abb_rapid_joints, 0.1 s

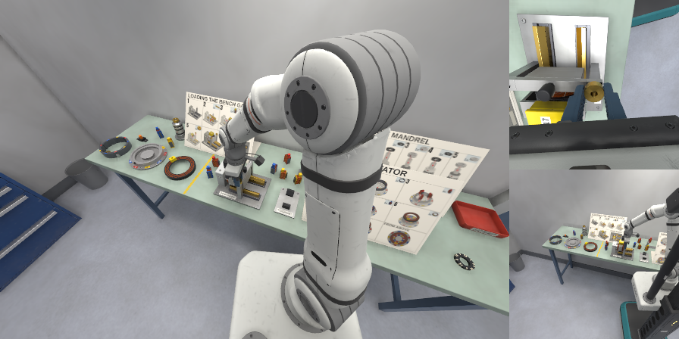R joints -36 15 121 0 44 -44, 405 251 140, 0 0 -100, -99 17 0, 26. Torso joints 506. Base. Head 4 49. Camera 1 156 684, 65 5 -76, 8 -100 0
MoveAbsJ [-36.3,15.2,120.6,-0.3,44.3,-44.0], vmax, fine, tool0;
g_MoveTo 25.8;
Set_torso [506.0];
Set_base [0.0,0.0,0.0];
Set_head [4.5,49.3];

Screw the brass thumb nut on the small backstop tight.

MoveAbsJ [-36.1,15.2,120.6,0.3,44.0,-13.5], vmax, fine, tool0;
g_MoveTo 0.4;
Set_head [4.3,49.4];
